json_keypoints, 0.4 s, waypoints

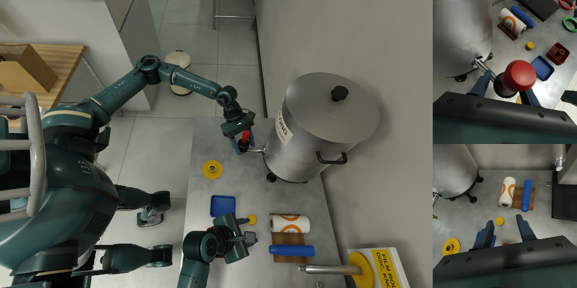R 533 -132 189, 67 13 -73, 18 -98 0, 48. L 589 163 158, 28 -61 -74, -91 -41 -1, 57. Base. Camera 421 -180 839, 8 48 -87, 99 -14 1
{"right": {"points": [452.4, -146.8, 276.5, 526.8, -98.4, 188.9, 539.2, -165.1, 188.9]}, "left": {"points": [555.3, 236.0, 246.9, 553.9, 146.9, 157.8, 623.8, 178.4, 158.2]}, "base": [0.0, 0.0, 0.000]}

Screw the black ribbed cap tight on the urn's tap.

{"right": {"points": [452.4, -147.0, 276.3, 526.8, -98.6, 188.7, 539.2, -165.4, 188.7]}, "left": {"points": [527.6, 212.3, 247.6, 570.4, 133.5, 159.1, 615.3, 195.6, 158.7]}, "base": [-0.3, 0.4, 0.000]}
